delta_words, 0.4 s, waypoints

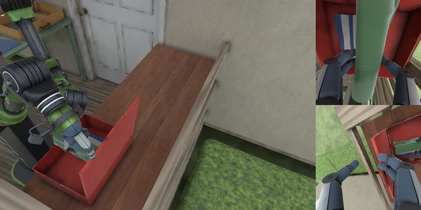R -183 505 297, 24 96 -12, -72 26 64, 44, tips 0 -31 145, 12 30 147, -12 30 146. L -325 796 494, 0 100 3, -41 2 -91, 42, tips 0 31 145, 12 -28 147, -12 -27 147. Base. Camera 973, 3 73 68, 100 -4 0

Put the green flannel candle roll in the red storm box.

R right 0 close 1t500500500i500500500m500500500 L left 5 down 82 near 8 tipaway 0 close 15t500484496i500512497m500512497 B500500500
